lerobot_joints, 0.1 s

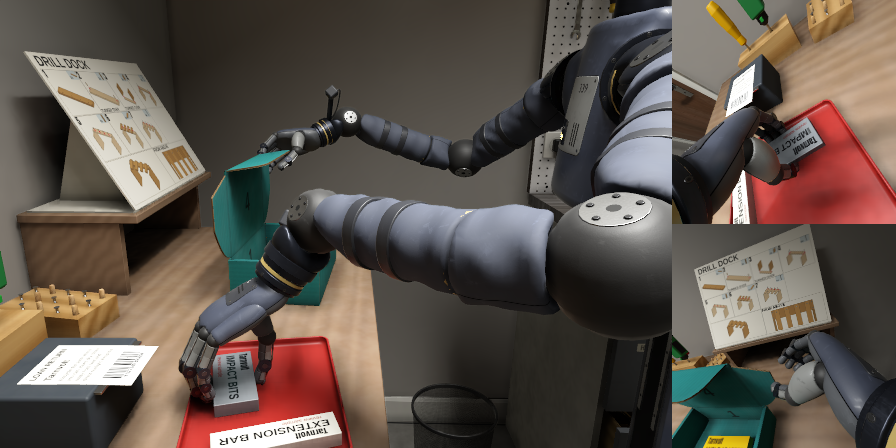R joints 43 41 -27 84 76 -45 36, 688 -212 176, 21 80 -56, 98 -16 13, 31, tips 15 24 124, 21 70 125, 4 70 125, -12 70 122, -28 72 109. L joints 47 60 -62 104 33 -71 72, 558 346 -1, 0 0 -100, -91 -42 0, 45, tips 16 -18 124, 21 -78 125, 4 -79 125, -12 -78 122, -27 -75 109. Torso joints 743. Base. Camera 333 835 339, 19 -94 -27, -98 -20 0
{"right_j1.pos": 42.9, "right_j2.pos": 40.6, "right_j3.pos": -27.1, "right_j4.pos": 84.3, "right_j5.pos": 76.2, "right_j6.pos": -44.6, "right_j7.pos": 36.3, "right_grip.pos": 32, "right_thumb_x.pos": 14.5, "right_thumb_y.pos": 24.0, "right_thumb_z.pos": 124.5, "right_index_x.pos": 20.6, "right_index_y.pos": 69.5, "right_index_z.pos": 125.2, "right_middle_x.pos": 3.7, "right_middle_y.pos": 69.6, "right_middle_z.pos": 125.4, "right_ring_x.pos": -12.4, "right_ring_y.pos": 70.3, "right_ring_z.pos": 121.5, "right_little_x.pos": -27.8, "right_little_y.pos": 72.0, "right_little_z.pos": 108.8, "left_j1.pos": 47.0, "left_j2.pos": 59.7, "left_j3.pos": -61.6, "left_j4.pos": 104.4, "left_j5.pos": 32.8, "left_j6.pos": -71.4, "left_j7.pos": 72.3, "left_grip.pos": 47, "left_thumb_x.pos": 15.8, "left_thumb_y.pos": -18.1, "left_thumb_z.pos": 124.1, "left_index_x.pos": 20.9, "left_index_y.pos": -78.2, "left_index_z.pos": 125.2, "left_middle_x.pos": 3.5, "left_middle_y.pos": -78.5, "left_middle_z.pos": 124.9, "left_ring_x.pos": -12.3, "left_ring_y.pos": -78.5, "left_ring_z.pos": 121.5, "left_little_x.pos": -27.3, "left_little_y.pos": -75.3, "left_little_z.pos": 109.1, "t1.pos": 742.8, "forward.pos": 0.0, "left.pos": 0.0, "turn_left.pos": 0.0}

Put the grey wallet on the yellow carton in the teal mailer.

{"right_j1.pos": 42.8, "right_j2.pos": 40.7, "right_j3.pos": -27.0, "right_j4.pos": 84.4, "right_j5.pos": 76.3, "right_j6.pos": -44.6, "right_j7.pos": 36.3, "right_grip.pos": 32, "right_thumb_x.pos": 14.7, "right_thumb_y.pos": 24.1, "right_thumb_z.pos": 124.5, "right_index_x.pos": 20.6, "right_index_y.pos": 69.6, "right_index_z.pos": 125.2, "right_middle_x.pos": 3.7, "right_middle_y.pos": 69.7, "right_middle_z.pos": 125.3, "right_ring_x.pos": -12.4, "right_ring_y.pos": 70.3, "right_ring_z.pos": 121.5, "right_little_x.pos": -27.7, "right_little_y.pos": 71.8, "right_little_z.pos": 108.8, "left_j1.pos": 49.9, "left_j2.pos": 60.6, "left_j3.pos": -62.8, "left_j4.pos": 105.8, "left_j5.pos": 34.8, "left_j6.pos": -72.8, "left_j7.pos": 72.1, "left_grip.pos": 32, "left_thumb_x.pos": 16.2, "left_thumb_y.pos": -30.5, "left_thumb_z.pos": 122.0, "left_index_x.pos": 21.0, "left_index_y.pos": -71.1, "left_index_z.pos": 124.5, "left_middle_x.pos": 3.7, "left_middle_y.pos": -75.2, "left_middle_z.pos": 124.2, "left_ring_x.pos": -12.2, "left_ring_y.pos": -77.3, "left_ring_z.pos": 121.4, "left_little_x.pos": -27.3, "left_little_y.pos": -75.4, "left_little_z.pos": 109.1, "t1.pos": 743.0, "forward.pos": 0.0, "left.pos": 0.0, "turn_left.pos": 0.0}
